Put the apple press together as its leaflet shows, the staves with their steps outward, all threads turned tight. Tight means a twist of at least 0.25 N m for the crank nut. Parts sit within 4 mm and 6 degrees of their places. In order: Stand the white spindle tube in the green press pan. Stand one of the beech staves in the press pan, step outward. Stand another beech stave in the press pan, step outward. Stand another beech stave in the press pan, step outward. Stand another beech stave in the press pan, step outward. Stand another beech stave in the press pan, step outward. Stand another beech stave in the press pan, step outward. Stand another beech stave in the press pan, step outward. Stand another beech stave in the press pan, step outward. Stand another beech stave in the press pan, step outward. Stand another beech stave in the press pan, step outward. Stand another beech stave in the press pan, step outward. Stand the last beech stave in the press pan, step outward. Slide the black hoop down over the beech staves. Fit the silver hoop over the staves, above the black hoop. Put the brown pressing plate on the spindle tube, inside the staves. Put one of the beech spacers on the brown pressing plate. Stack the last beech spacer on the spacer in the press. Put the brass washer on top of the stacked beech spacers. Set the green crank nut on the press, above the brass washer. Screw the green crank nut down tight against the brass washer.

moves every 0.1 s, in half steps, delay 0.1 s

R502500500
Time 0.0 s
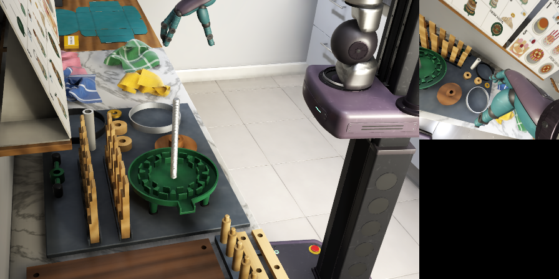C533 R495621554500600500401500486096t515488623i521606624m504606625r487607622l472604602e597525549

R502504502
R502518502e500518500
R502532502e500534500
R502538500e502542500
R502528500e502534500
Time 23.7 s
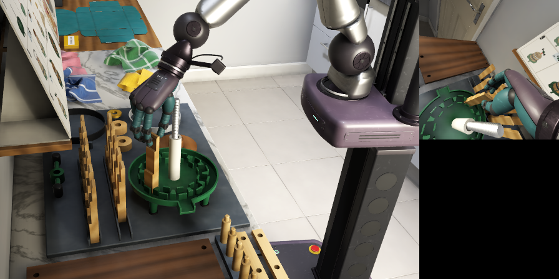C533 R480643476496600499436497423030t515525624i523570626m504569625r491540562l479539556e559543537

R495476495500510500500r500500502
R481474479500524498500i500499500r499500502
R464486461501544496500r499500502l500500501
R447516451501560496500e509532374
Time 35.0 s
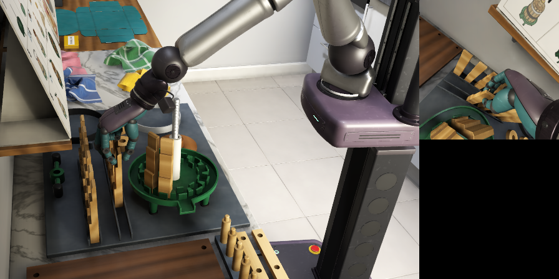C533 R461660475500600500404500471012t515533624i524559626m506561625r490540566l479539559e556557507

Rt500504500i500494500m500496500
Rt500501500i500497500m500496500
Rt500499500i500500499m500495500
Rm500498500
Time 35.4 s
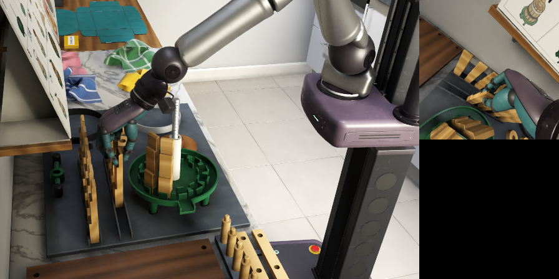C533 R460660475500600500404500471007t515534625i524555626m506556625r490540566l479539559e556557506

Rt501513496i498493498m500497498r500500499l500500499
Rt503525491i497487496m500493496r500500497l501500497
Rt504531487i496483494m499489494
Rt504529487m499488493l501499496
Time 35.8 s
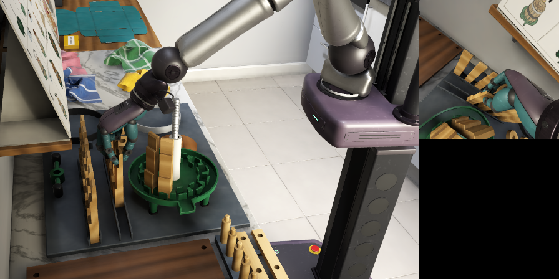C533 R460660475500600500404500471004t514536624i524554626m507556625r490540564l479539558e556557506

hold
hold
hold
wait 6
R502488502
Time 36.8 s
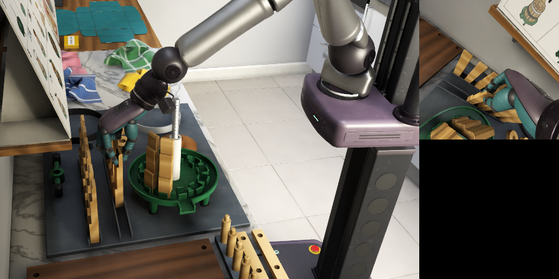C533 R460660475500600500404500471003t514537624i523554626m507556625r490540563l479538555e556557507

R502474502
R502456502
R504446499500496500500
R512444488502482498500
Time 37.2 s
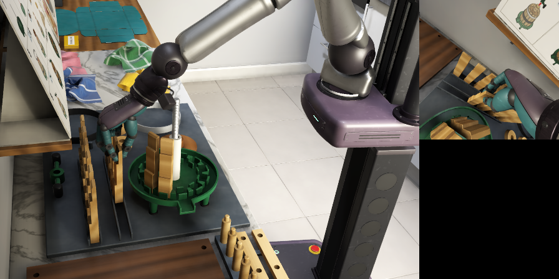C533 R460656475500600500404500471003t514537624i523554626m507556625r490540563l479538555e557556507

R525446472505464497500
R536444455507446495500
R546440445509434495500
R556442445511426496500
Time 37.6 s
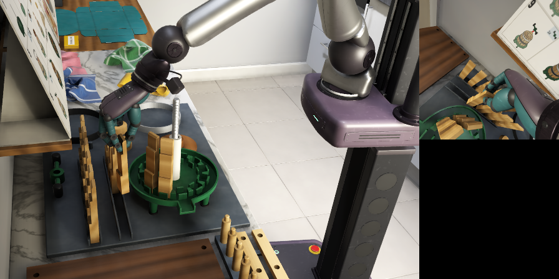C533 R464647471501600503411502455003t514537624i523554626m507556625r490540563l479538555e558551513

R569452451511422496500
R584466459511422498500
R595480467511422498500e509484532
R602492475512422500500
